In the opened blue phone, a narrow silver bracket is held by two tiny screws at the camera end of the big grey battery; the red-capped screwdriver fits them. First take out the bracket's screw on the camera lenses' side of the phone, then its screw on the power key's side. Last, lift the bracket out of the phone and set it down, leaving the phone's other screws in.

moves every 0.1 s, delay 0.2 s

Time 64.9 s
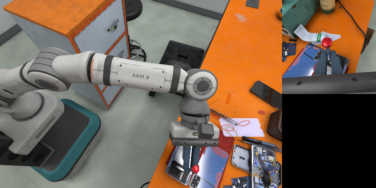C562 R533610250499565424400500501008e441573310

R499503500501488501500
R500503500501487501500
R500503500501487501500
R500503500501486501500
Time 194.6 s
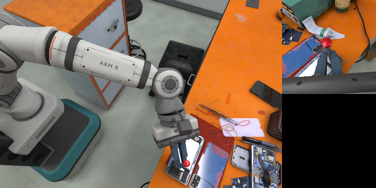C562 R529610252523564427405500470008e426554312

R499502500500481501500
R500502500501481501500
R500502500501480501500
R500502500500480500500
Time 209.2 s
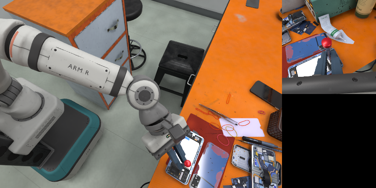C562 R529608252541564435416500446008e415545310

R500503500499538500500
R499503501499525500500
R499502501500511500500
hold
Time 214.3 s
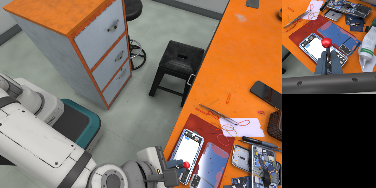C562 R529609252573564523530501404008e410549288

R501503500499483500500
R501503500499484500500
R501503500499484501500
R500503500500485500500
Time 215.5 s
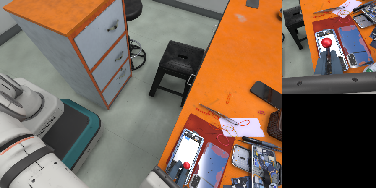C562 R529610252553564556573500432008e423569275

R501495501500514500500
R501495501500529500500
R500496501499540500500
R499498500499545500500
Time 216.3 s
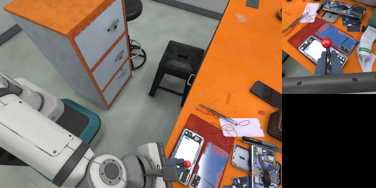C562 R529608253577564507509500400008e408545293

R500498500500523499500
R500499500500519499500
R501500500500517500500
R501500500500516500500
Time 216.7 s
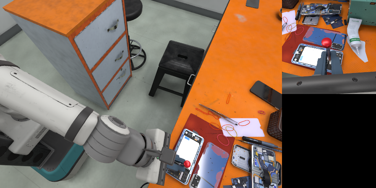C562 R529608252573564477470500405008e405541302

R500500500500516500500
R499500500500516500500
R500500499500520500500
R500500499500525500500
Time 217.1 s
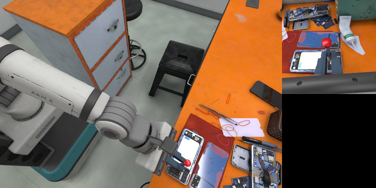C562 R529608253567564463452500413008e406541305

R500499499500529500500
R500500499499531499500
R501501498499538499500
R501502499499544500500
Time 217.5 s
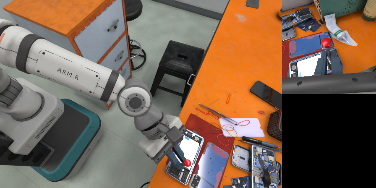C562 R529608252549565442424500435008e411543309

R501503500500543500500
R500504501500539500500
R499503500500527500500
R499503501
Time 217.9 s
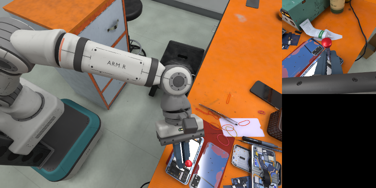C562 R529609252504564423400500494008e434564312

hold
hold
R500500499500500500500
hold
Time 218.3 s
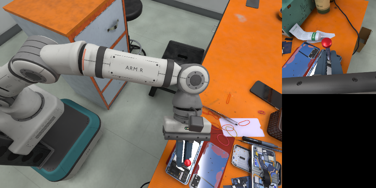C562 R529609253496564423400500505008e439569311

hold
R500500500
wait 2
R500503500
R500505500500499500500
R500505500500495500500
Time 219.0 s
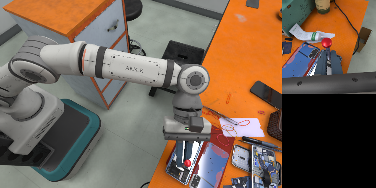C562 R529609253496564423400500505008e439569311

R500503500500490500500
R499503500501487500500
R499503500501486501500
R499503500501486501500
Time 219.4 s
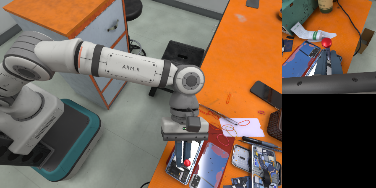C562 R529610253502563423400500498008e436565312

R500503500501485501500
R500503500501484501500
R500503500501484501500
R500503500501483501500
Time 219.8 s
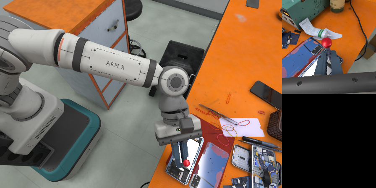C562 R529610253517563425402501478008e428556312

R500503500501482501500
R500503500500481501500
R500503500500480501500
R500502500501480501500
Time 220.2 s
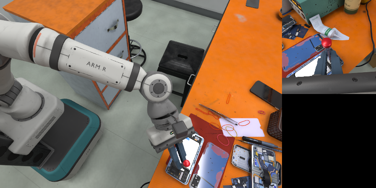C562 R529610252537564432412501452008e418547311

R500502500501480501500
R500503500500482501500
R500503500500483501500
R500503500500485501500
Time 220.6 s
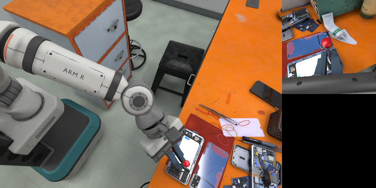C562 R529610252553564444427501432008e412544309

R500503500500487501500
R500503500500489501500
R500503500500489501500
R500503500500490501500
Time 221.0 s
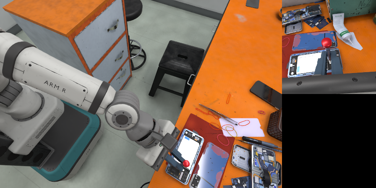C562 R529610252564563456443500418008e408542306

R500503500500490501500
R500503500500490501500
R500503499500490501500
R500503499500490501500
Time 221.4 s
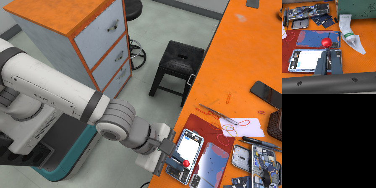C562 R529610252569563466456500410008e406541304

R500503499500490501500
R500503500500490501500
R500503500500489501500
R500503500500489501500
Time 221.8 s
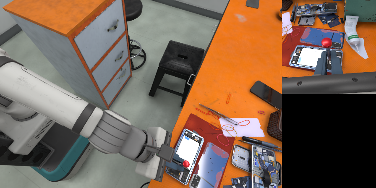C562 R529610252574564477469500405008e405541302

R500503499500488501500
R500503500500486501500
R500503499500485501500
R501503500500483501500
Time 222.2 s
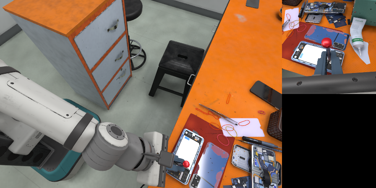C562 R529610253576564488485500401008e405542299

R501503499500481501500
R501503500500480500500
R501503500500480500500
R501503500499480501500
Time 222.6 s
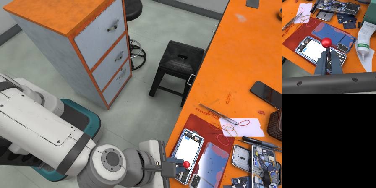C562 R529609252576564510512501401008e408546292

R501503500499481501500
R500503500500482500500
R501503500500483500500
R501503500500484500500
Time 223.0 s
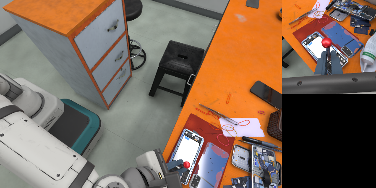C562 R529609252572564528536500407008e411551287

R501503500499485500500
R501503500500485500500
R501503500500486500500
R501503500500486500500
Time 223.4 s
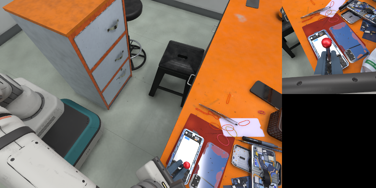C562 R529609253563564545559500419008e418560279

R501503501499487500500
hold
hold
R501503501500499500500
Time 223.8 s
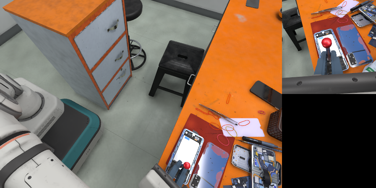C562 R529610253554564555572500430008e422568275

hold
hold
R501500501
R501497500500503500500
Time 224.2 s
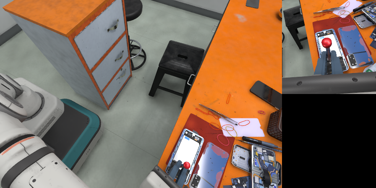C562 R529610253552564557573500432008e423569275

R501496501500515500500
R501495501500529500500
R499495501499540500500
R499497499499545500500
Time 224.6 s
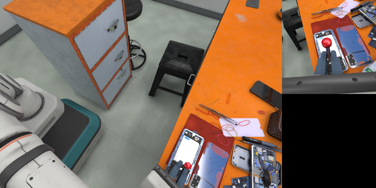C562 R529609252557563552568501426008e421565277

R498498499499541500500
R499499499499535500500
R500500499499530500500
R499499500500528500500
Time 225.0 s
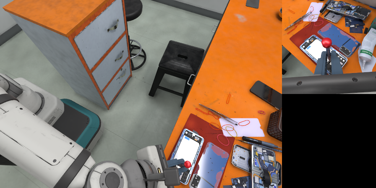C562 R529608253576564512516500401008e408546292

R500499500500523500500
R501498500500519500500
R501499500500516500500
R500500500500516500500
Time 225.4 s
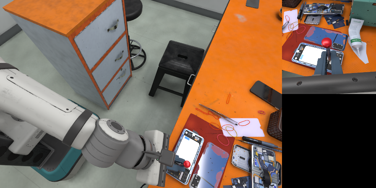C562 R529608252575564482476500403008e405541301

R500500500500516500500
R500500500500516500500
R500500499500519500500
R500501499500524500500
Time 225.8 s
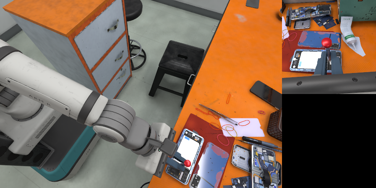C562 R529608253568564465455500411008e406541305

R500500499500528499500
R500500499499530499500
R500500499499536499500
R500502499500543500500
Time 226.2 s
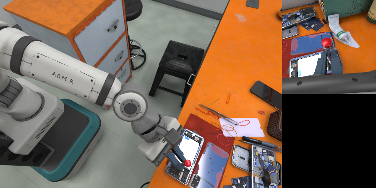C562 R529608252554564446429500430008e411543309

R500503500500544500500
R500504500500540500500
R499503501499530500500
R499502501500515500500
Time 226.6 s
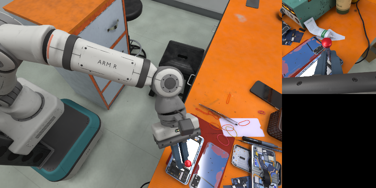C562 R529608252517564425402500478008e428556312

hold
R499499499500500500500
hold
hold
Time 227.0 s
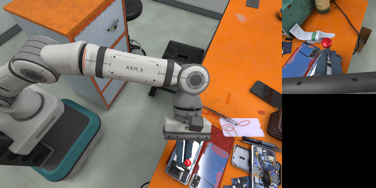C562 R529609253496564423400500505008e439569311

hold
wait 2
R500503500
R500505499500499500500
R500504499500495500500
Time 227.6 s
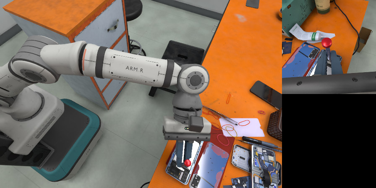C562 R529609253496564423400500505008e439569311

R499503499501490500500
R499503500501487500500
R499503500501486501500
R499503500500486501500
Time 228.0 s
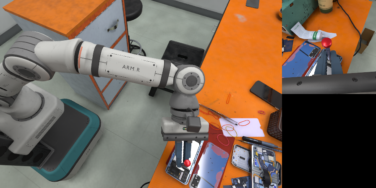C562 R529610253502564423400501498008e436565312

R499503500501485501500
R500503500501485501500
R500503500501484501500
R500503500500483501500
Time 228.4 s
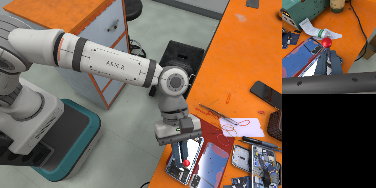C562 R528610253518563425403501478008e427556312

R500503500501481501500
R500503500501481501500
R500503500501480501500
R500502500500480501500
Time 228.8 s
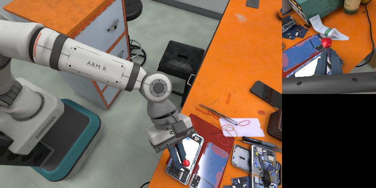C562 R529610252535563431411500455008e419549311

R500502500500480501500
R500503500501482501500
R500503500501483501500
R500503500500485501500
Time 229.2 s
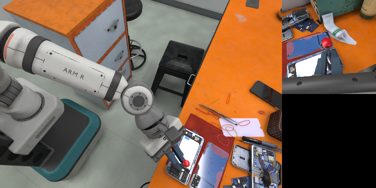C562 R529610252553563443427500432008e412544309

R500503500500487501500
R500503500500489501500
R500503500500489501500
R500503500500490501500
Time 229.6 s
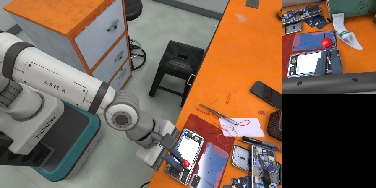C562 R529610252565564458445500417008e407541306

R500502500500490501500
R500502500500490501500
R500503500500490501500
R500503500500490501500
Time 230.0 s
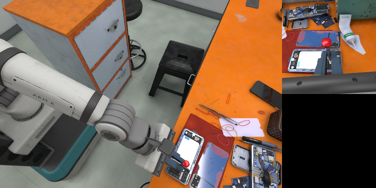C562 R529610252569563466456500410008e406541304

R500503500500490501500
R500503499500490501500
R500503500500490501500
R500503499500489501500
